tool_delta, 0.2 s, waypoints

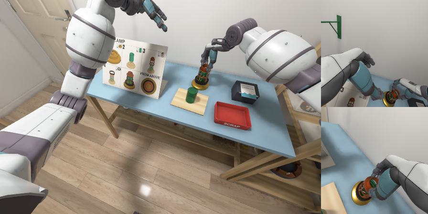R 277 418 655, -6 100 -1, -12 1 99, 38, tips 21 27 153, 34 84 155, 9 85 154. L 12 197 659, 76 64 2, 3 0 -100, 99, tips 21 2 153, 30 -118 155, 6 -118 154. Base. Camera 569, 0 78 62, 100 0 0

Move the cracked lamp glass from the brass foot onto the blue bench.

R502501479500500500485t502525494i498487497m500488496 L500503523502498499496t500497500i500501500m500501500 B500500500
